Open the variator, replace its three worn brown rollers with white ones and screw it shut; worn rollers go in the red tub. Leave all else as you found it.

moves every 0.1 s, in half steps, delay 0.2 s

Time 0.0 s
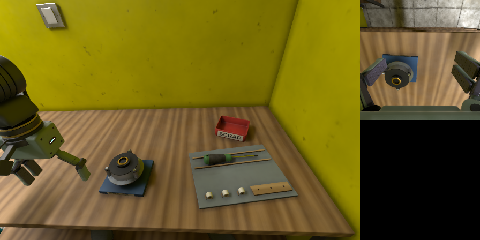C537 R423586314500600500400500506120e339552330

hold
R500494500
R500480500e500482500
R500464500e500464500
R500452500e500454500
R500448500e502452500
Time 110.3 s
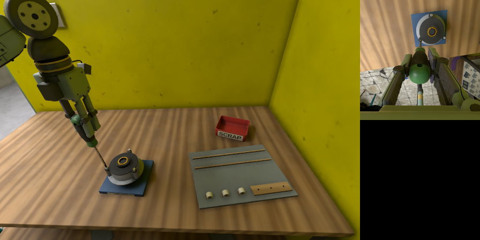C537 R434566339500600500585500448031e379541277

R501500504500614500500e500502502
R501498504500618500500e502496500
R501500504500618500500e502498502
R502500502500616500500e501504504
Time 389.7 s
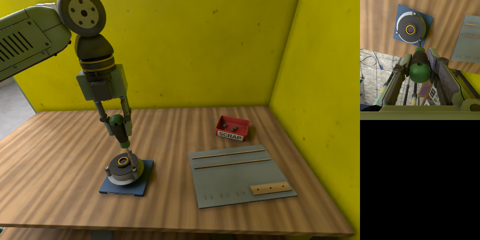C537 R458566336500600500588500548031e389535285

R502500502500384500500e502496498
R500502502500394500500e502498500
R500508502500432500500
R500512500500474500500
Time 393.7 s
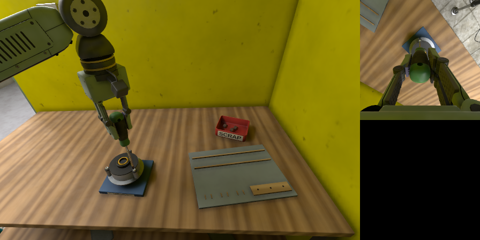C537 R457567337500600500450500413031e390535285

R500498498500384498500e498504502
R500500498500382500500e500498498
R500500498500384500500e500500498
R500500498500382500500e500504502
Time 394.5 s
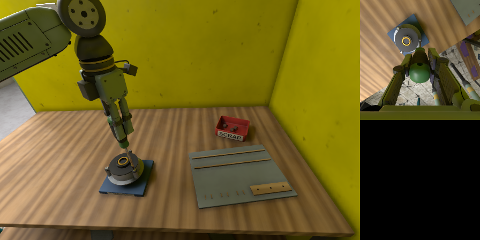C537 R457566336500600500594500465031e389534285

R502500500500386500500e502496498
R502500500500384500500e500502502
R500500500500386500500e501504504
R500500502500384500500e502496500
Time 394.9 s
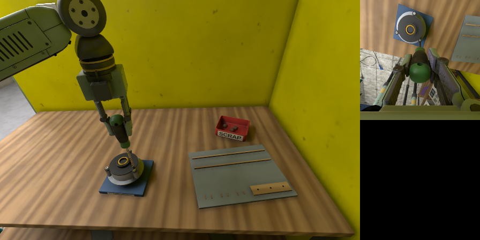C537 R458567336500600500592500539031e389535285

R502500500500384500500e501492496
R502502500500390500500e500502502
R500508500500432500500
R500512502500476500500
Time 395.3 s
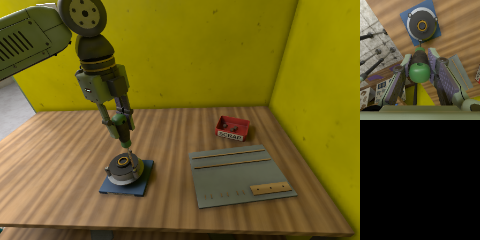C537 R458567336500600500532500595031e389534285

R500508500500496500500
hold
hold
R500506500500548500500e497530519
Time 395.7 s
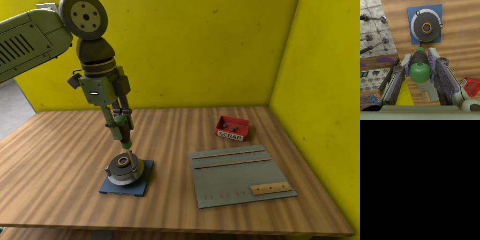C537 R458568336500600500521500598031e389534285

R500506500500598500500
R498506500498618500500e497534523
R498506500498616500500e495522511
R498506498500620500500e496510503
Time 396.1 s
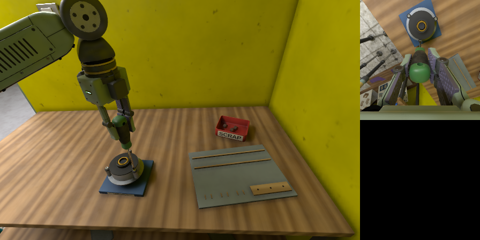C537 R458568336500600500569500572031e389540289

R498506500500618500500e497500496
R498506502498620500500e498502498
R498506502498618500500e498504500
R498506502498618500500e497498496
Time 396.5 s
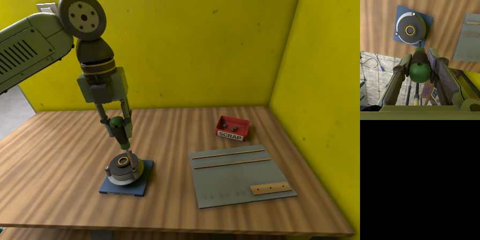C537 R458568336500600500600500493031e389541289

R498506502500618500500e498506502
R500506502500616500500e498506502
R500506502498618500500e498500498
R500506502498620500500e498506502
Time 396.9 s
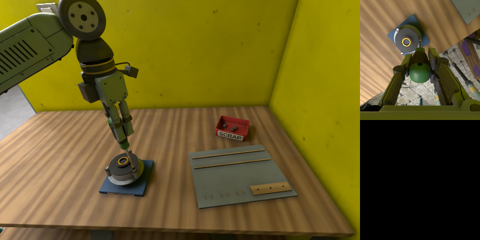C537 R457568337500600500551500414031e389541289

R500506502500620500500e498506502
R500506502498620500500e498504500
R500506502498616500500e500502500
R502506502498618500500e500498498
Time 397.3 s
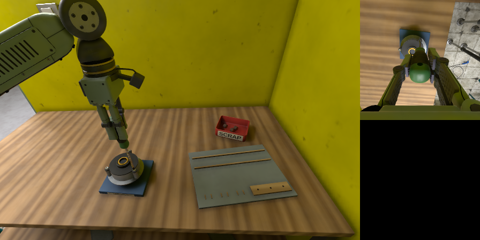C537 R457568337500600500467500406031e389541289

R502506502498618500500e498504502
R502506500500616500500e499508504
R502506500500618500500e498500498
R502506500498618500500e500504502
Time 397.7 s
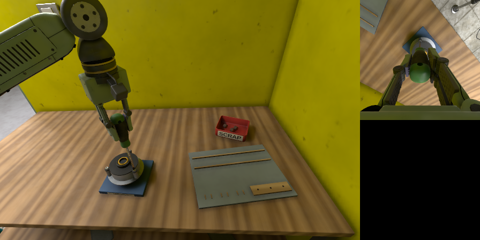C537 R458568337500600501407500464031e389542290

R502506500498610500500e500502500
R500500500498570500500
R500494500500518500500
R498492500500458500500e502472484
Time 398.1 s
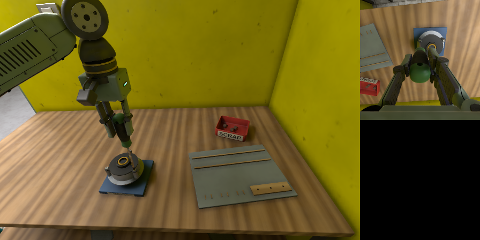C537 R458568337500600500403500525031e389541290

R498492500500410500500e501462476
R498496500500390500500e500462474
R498500500502386500500e500482486
R498500500502384500500e497496492
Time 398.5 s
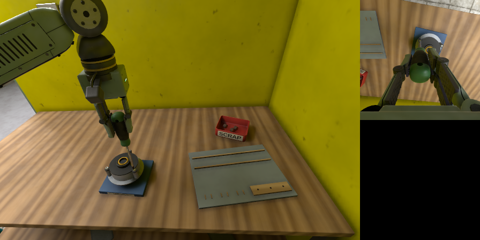C537 R458567337500600500404499471031e390535286

R498500498500386498500e499498496
R500498498500384498500e500500498
R500498498500384500500e498504502
R500500500500384500500e500498500
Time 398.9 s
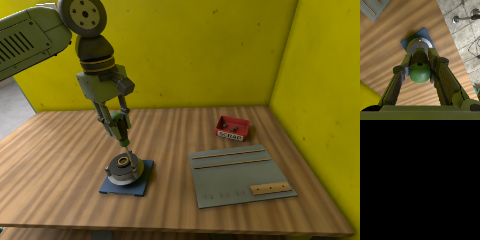C537 R457567337500600500460500408031e389534285

R498500500500384500500e498500498
R498500498500384500500e499508504
R500500498500382500500e499510506
R502500498500384500500e500500500
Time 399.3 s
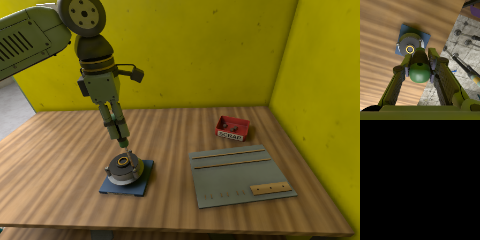C537 R457567337500600500544500410031e389535285

R502500498500386500500e500498498
R502500498500384500500e500502502
R502500500500386500500e500500500
R502498500500382500500e502496498
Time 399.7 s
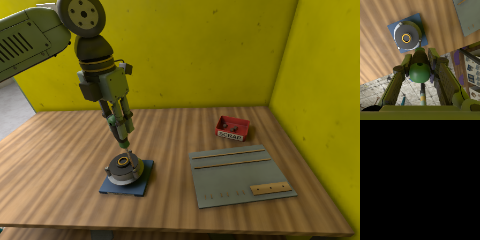C537 R458567336500600500599500486031e389535285

R502498498500384500500e500502502
R502500500500386500500e501502504
R502500502500384500500e502494498
R502502500500384500500e503492495
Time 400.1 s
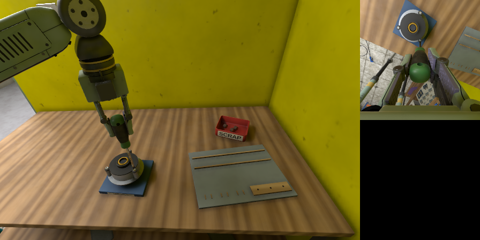C537 R458567336500600500582500557031e389535285

R500502500500392500500e500504502
R500508502500434500500
R500512502500476500500
R500508500e496506503
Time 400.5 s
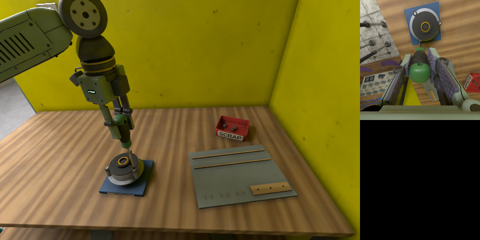C537 R458568337500600500523500597031e389535285

hold
R500506500
hold
R500506500500508500500
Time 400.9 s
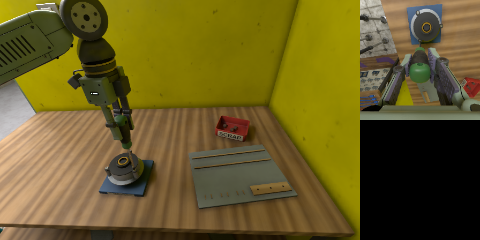C537 R458568336500600500521500598031e389535286

R500506500500546500500
R498506500498588500500
R498506500498606500500e497534521
R498506500500612500500e498524512
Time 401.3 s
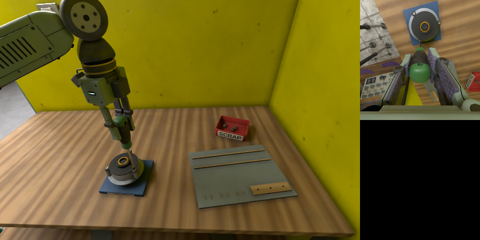C537 R458568336500600500559500580031e389539288

R498506498500610500500e496508501
R498506500500608500500e496508501
R498506500500594500500e497498496
R498506502498578500500
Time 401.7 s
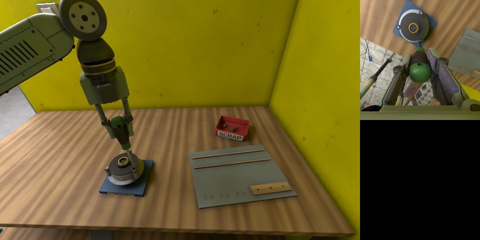C537 R458568336500600501599500514031e389542289

R498506502498570500500e498502498
R500506502500568500500e497496494
R500506500500566500500e498504500
R500506500500570500500e497498496
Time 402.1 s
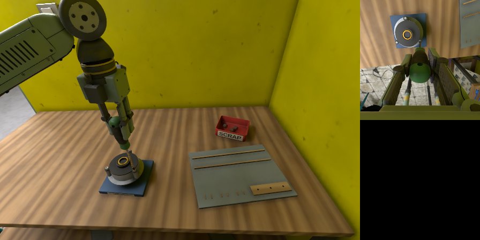C537 R457568336500600500594500465031e389541289

R498506502498570500500
R498506502500568498500e498502498
R500506502500568500500e497498496
R500506502500570500500
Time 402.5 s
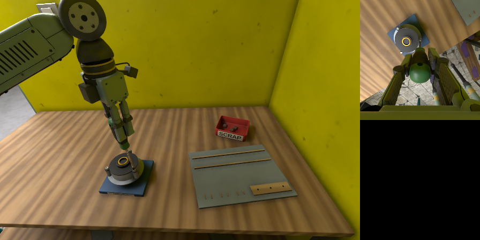C537 R457568337500600500565500424031e389541289

R500506502500568500500e501506504
R500506502500568500500e497498496
R500506500500570500500e498504500
R500506502500568500500e497498496
